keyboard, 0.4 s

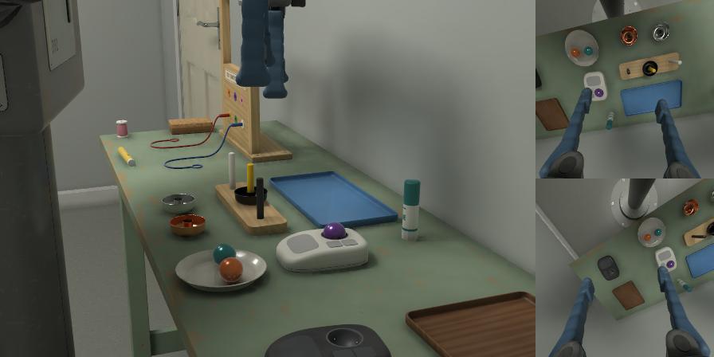R -13 104 752, 0 100 0, 4 0 100, 124. L 11 175 1068, 0 100 0, 4 0 100, 124. Camera 421, 0 30 96, 100 1 0

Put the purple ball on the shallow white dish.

R> d19 f17 w37 e8 x32 L> a3 r8 w30
